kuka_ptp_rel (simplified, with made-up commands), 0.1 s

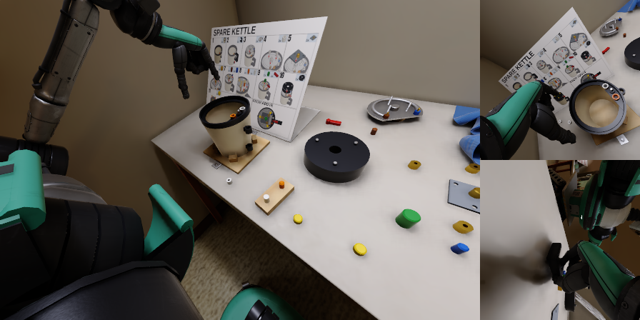R joints 63 65 -49 101 135 -92 -142, 442 -182 17, 17 70 -69, -93 34 12, 3, tips 15 33 124, 16 58 125, 6 44 69, -10 40 61, -21 40 55. L joints 132 105 -80 117 92 -87 12, 422 457 201, 0 1 -100, -100 0 0, 62, tips 15 6 124, 16 -100 126, 6 -43 74, -10 -40 66, -21 -39 60. Torso joints 124. Base. Head 44 34. Camera 189 61 355, 41 58 -71, 66 -72 -20

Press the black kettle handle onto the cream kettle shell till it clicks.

R: PTP_REL {A1 1.24, A2 -0.36, A3 -0.33, A4 0.55, A5 0.15, A6 0.20, A7 2.48}
R: GRIP(0.0)
L: PTP_REL {A1 -0.09, A2 0.03, A3 -0.14, A4 0.03, A5 -0.07, A6 0.17, A7 0.00}
L: GRIP(46.9)
L: SET_thumb({thumb_x 0.0, thumb_y -4.9, thumb_z 0.1})
L: SET_index({index_x 0.0, index_y 3.7, index_z 0.2})
